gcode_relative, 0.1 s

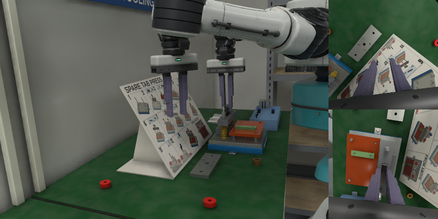R 388 58 146, -2 -1 -100, 91 42 -2, 13. L 360 340 178, 0 0 -100, 27 96 0, 33. Base. Camera -244 907 370, 74 -64 -22, -66 -75 -6

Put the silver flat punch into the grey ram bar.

T1 G91 G1 X-0.7 Y0.6 Z-2.9 A0.0 B0.0 C0.0 S0.0
